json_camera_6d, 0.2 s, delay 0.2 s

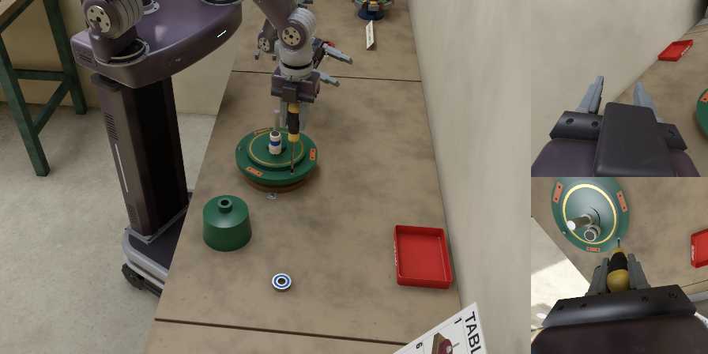R 64 -124 1211, 1 75 67, 94 22 -26, 30. L 192 -271 1383, 78 47 -42, -51 86 2, 56. Base. Camera 944, -1 -74 -67
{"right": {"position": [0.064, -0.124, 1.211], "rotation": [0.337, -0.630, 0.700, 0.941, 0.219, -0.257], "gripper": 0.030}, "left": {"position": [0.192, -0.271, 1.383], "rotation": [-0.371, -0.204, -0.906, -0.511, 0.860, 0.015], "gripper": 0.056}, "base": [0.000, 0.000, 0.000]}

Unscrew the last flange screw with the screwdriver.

{"right": {"position": [0.065, -0.120, 1.214], "rotation": [0.678, -0.489, 0.549, 0.735, 0.448, -0.509], "gripper": 0.020}, "left": {"position": [0.192, -0.271, 1.383], "rotation": [-0.371, -0.205, -0.906, -0.511, 0.860, 0.015], "gripper": 0.056}, "base": [0.000, 0.000, 0.000]}
